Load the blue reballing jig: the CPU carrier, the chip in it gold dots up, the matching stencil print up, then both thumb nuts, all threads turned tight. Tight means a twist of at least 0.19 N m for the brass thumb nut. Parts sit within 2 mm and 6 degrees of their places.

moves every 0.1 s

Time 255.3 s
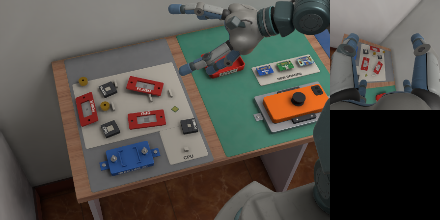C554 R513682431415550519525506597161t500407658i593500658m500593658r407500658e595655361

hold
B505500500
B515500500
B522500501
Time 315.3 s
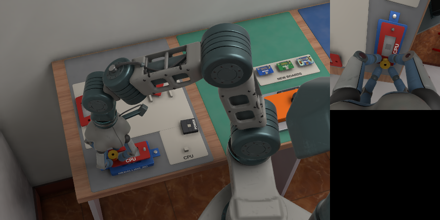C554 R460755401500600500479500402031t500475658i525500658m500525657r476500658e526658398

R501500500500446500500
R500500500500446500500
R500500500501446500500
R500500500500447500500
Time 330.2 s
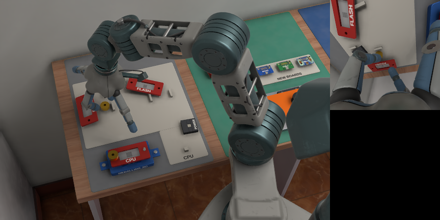C554 R452750441484599507428493431033t500474658i624500638m500526657r376500639e523661409

R497507511501466490500
R497508509499469491500
R497509508498475493500
R498511507498485495500
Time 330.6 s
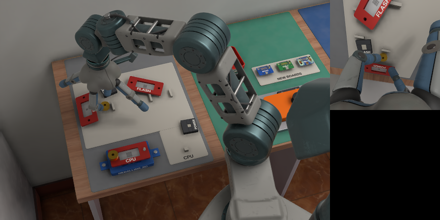C554 R451754445497600501472500404033t500474658i624500638m500526657r376500638e514666414

R499511505499493497500
R499508503
R500504501
hold
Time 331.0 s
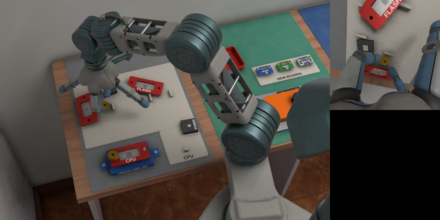C554 R451758447500600500478500402033t500474658i624500638m500526657r376500638e511668415

hold
R500500500
hold
hold
R500503500
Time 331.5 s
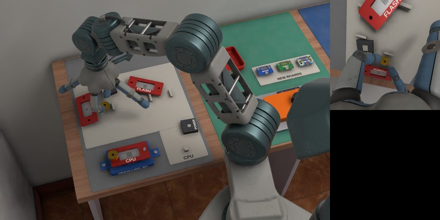C554 R451758447500600500478500402033t500474658i624500638m500526657r376500638e511668415

R500506500
R500508500
R500509500
R500508500
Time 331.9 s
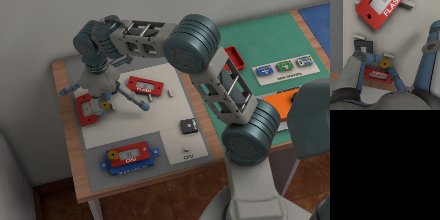C554 R451761447500600500478500402033t500474658i624500638m500526657r376500638e510669416

R500506500
R500503500
hold
hold
Rt500505500m500496500
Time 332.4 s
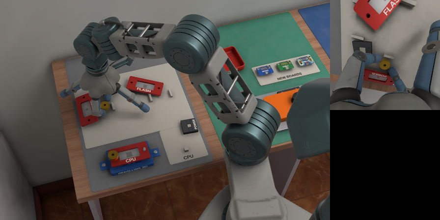C554 R451763447500600500478500402033t500474658i624500638m500526657r376500638e510669416

hold
Rt500506500m500495500
Rt500506500m500495500
Rt500501500m500499500
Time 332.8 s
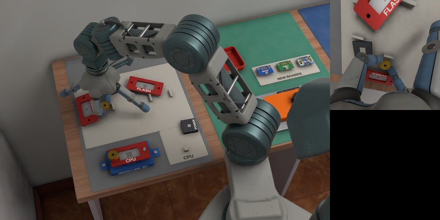C554 R451763447500600500478500402024t500479658i624500638m500522658r376500638e510669416

Rt500503498i498500502m500495498r501500501
Rt500506496i494500506m500490495r504500503
Rt500508496m500487494r507500506
Ri493500506r507500506
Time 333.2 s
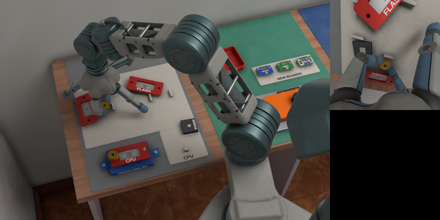C554 R451763447500600500478500402022t500480657i619500643m500521657r381500642e510669416

R500500500i493500506m500487494r507500505
Ri493500506r507500505
Ri494500504r507500505
Rr507500505
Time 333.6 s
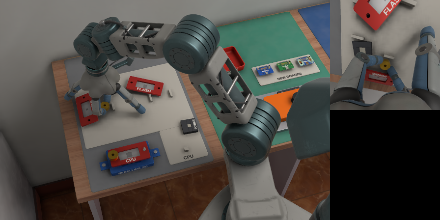C554 R451763447500600500478500402022t500480657i611500649m500521657r389500649e510669416

Ri497500502r507500505
R500497500i494500503r507500504
R500493500
R502484497501498502500i495500503
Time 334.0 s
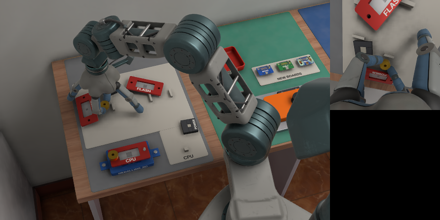C554 R451761447499600500478500402022t500480657i605500652m500521657r397500653e510669416

R505476493502495504500i493500503r504500502
R510473489505489507500
R512476486507483511500i495500502r504500502
R515480482509479512500
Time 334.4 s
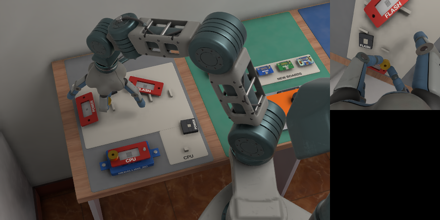C554 R455750442486599507497507400022t500480657i599500655m500521657r400500655e523662410

R517483479510478512500
R520485475510476510500
R523487470509473507500
R526490466508471502500
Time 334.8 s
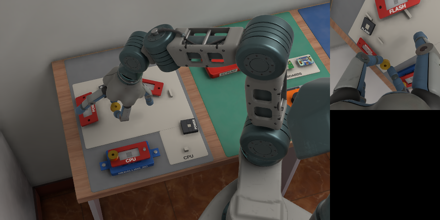C554 R462745432470595513527521406022t500480657i598500655m500521657r401500655e544656401

R527493464506470498500
R526498465504471493500
R524502468502472488500
R519505472500474485500
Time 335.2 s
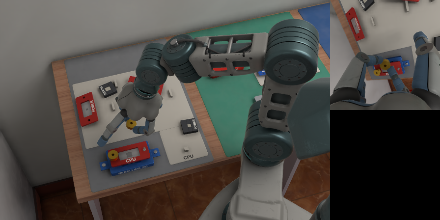C554 R474744416476597506569522431022t500480657i598500655m500521657r401500655e555655396

R515507477499476483500
R512509482499478484500
R509511485498481486500
R507512489498487490500
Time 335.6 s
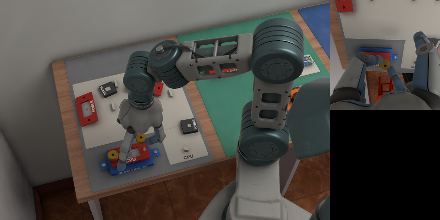C554 R480748408496600500589504455022t500480657i598500655m500521657r401500655e549655397

R505513493499493493500
R503511496
R501507498
hold
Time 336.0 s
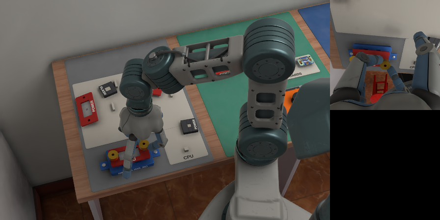C554 R481752407500600500591500459022t500480657i598500655m500521657r401500655e545655398

hold
hold
R500500500500499500500
R500502500500495500500
R500504500500492500500
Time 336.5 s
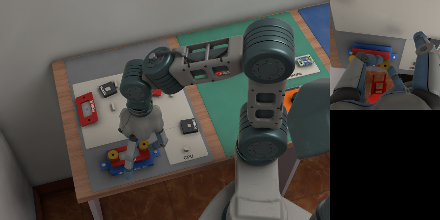C554 R481752407500600500593500463022t500480657i598500655m500521657r401500655e545655398

R500505500500492500500
R500505500500494500500
R500504500
R500503500
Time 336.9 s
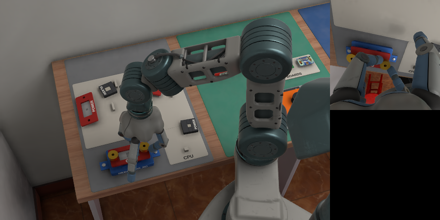C554 R481755407500600500595500470022t500480657i598500655m500521657r401500655e544655398

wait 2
Rt500503500i496500502m500498500r502500501
Ri498500500r498500499
Ri494500503r506500503
Rt500503500i494500502
Ri494500502
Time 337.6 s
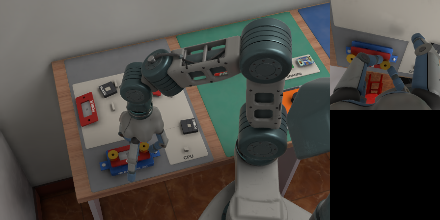C554 R481755407500600500595500470023t500480659i593500657m500522658r405500657e544655398

Ri494500502r506500502
Ri494500502m500497500r506500502
Rt500503500i494500502r506500502
Ri494500502r506500502
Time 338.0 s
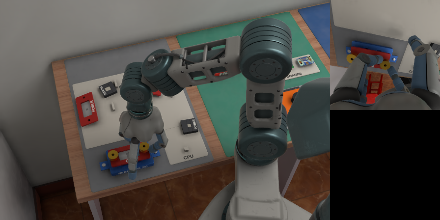C554 R481755407500600500595500470023t500480659i587500659m500522659r411500660e544655398

Ri494500502r506500502
hold
hold
Ri489500502r511500503
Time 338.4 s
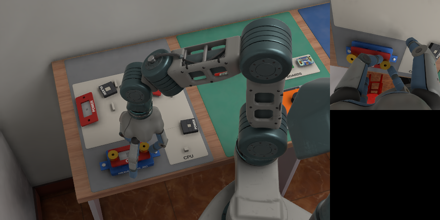C554 R481755407500600500595500470023t500480660i581500661m500522659r417500662e544655398

Rt500503500
Ri489500502m500497500r511500502
Ri489500501r511500502
Ri489500501m500498500r511500502
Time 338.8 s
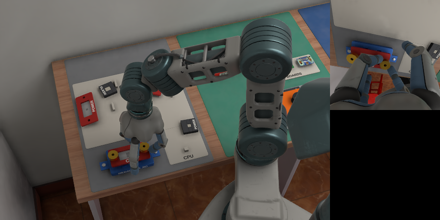C554 R481755407500600500595500470023t500480661i568500664m500522660r430500664e544655398

Ri489500501r511500501
hold
hold
hold
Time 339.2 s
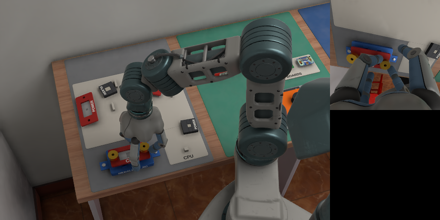C554 R481755407500600500595500470024t500480661i556500665m500523660r441500665e544655398

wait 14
Rt500502500i495500500m500499500r505500500
Rt500499500i499500500m500499500r499500500
Rt500498500i501500500m500502500r499500500
R500500500t500496499m500504499
Rt500490498i519500498m500509499r483500498
Rt500490497i534500494m500507498r458500489
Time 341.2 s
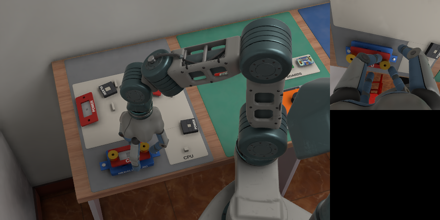C554 R481755407500600500595500470033t500474660i560500664m500527660r437500665e544655398

Rt500495498i544500488m500503499r451500482
Rt500500499i542500483m500500499r466500485
Rt500502499i531500484m500499499r476500486
Rt500502499i515500491r484500488
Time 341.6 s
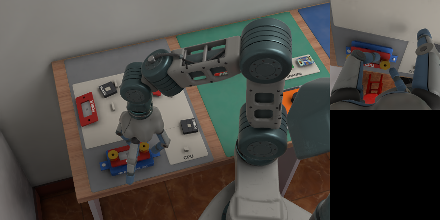C554 R481755407500600500595500470041t500470658i606500652m500530658r392500650e544655398

Ri511500491r487500490
Ri507500494
Ri506500495r496500496
Ri505500496
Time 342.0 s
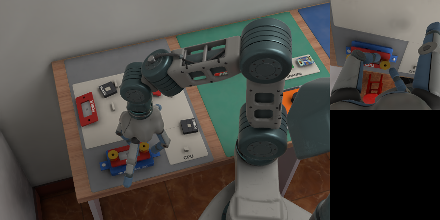C554 R481755407500600500595500470039t500471657i620500642m500529658r378500640e544655398

R500498500
R500495500
R500493500
R500493500
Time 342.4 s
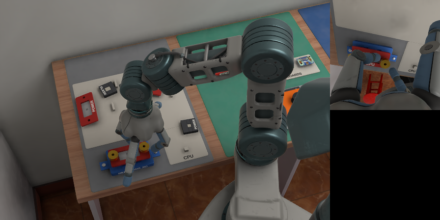C554 R481753407500600500595500470039t500471657i624500639m500529658r376500638e545655398

R500495500
hold
R500499500
hold
hold
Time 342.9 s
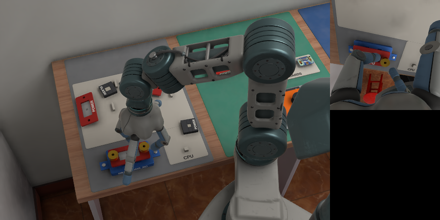C554 R481751407500600500595500470039t500471657i624500638m500529658r376500638e545655398

hold
Rt500491503i496500503m500509503r504500504
Rt500470506i487500510m500530506r513500511
Rt500451503i477500515m500549503r523500516
Rt500450497i475500515m500552497r526500515
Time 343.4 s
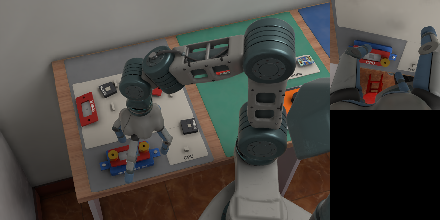C554 R481751407500600500595500470115t500431663i608500650m500565663r392500651e545655398

Rt500466494m500538494
Ri490500505
Rt500494498
hold
Rt500505500i493500501m500495500r507500501
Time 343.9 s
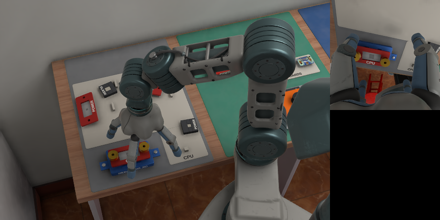C554 R481751407500600500595500470161t500407658i594500657m500593658r406500657e545655398

Rt500512500i487500500m500488500r513500501
Rt500511500r512500500
Rt500511499i490500499m500490499r511500499
Rt500511500i489500500m500490500r510500500
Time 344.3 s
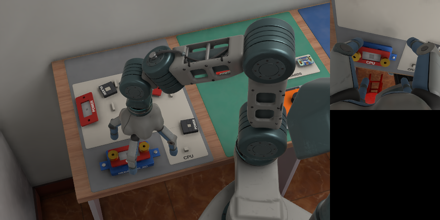C554 R481751407500600500595500470141t500420658i581500658m500581658r420500658e545655398

Rt500511500i488500500m500489500r511500500
Rt500512500i488500500m500489500r512500500
Rt500511500i489500500m500489500r511500500
Rt500511500i489500500m500489500r511500500
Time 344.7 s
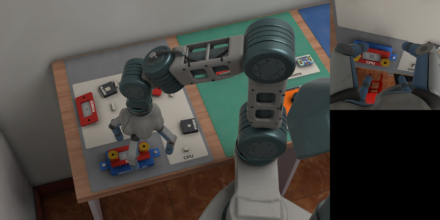C554 R481751407500600500595500470113t500435658i567500658m500568658r433500658e545655398

Rt500512500i488500500m500489500r512500500
Rt500512500i488500500m500489500r512500500
Rt500512500i488500500m500489500r512500500
Rt500512500i488500500m500488500r512500500
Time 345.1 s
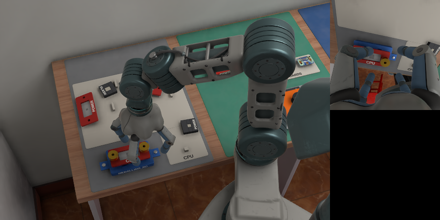C554 R481751407500600500595500470089t500449658i555500658m500556658r445500658e545655398

Rt500512500i488500500m500488500r512500500
Rt500513500i487500500m500487500r513500500
Rt500513500i487500500m500487500r513500500
Rt500512500i487500500m500487500r513500500
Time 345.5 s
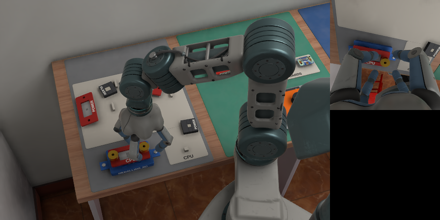C554 R481751407500600500595500470054t500467658i538500658m500540658r462500658e545655398

Rt500506500i488500500m500487500r512500500
Rt500504500i494500500m500494500r506500500
Ri498500499m500497499r502500499
Ri498500500m500497500r502500500
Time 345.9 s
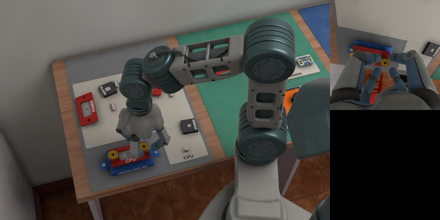C554 R481751407500600500595500470035t500474658i527500658m500528658r473500658e545655398

Ri498500500m500497500r502500500
hold
hold
hold
hold
hold
hold
R501500500
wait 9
R500501499
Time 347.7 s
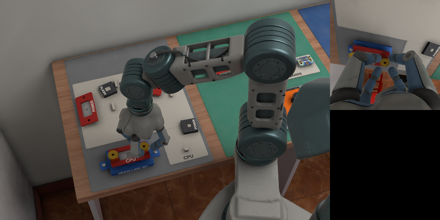C554 R481751407500600500595500470033t500474658i526500658m500526658r474500658e546655398

R500503499
R500505500
R500506500
R500506500
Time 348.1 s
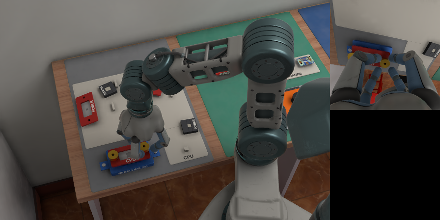C554 R481753407500600500595500470033t500474658i526500658m500526658r474500658e545655398

R500505500
R500503500
hold
hold
Rt500506500i495500500m500494500r505500500
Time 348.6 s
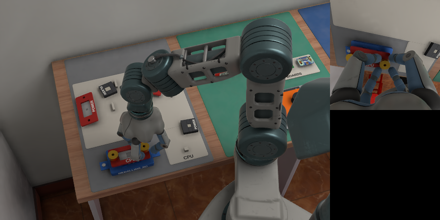C554 R481755407500600500595500470033t500474658i526500658m500526658r474500658e544655398

R500500500500501500500
R500500500500504500500t500506500i494500500m500494500r506500500
R500500500500510500500t500501500i494500500m500494500r506500500
R500500500500526500500t500503499i498500499m500498499r501500499
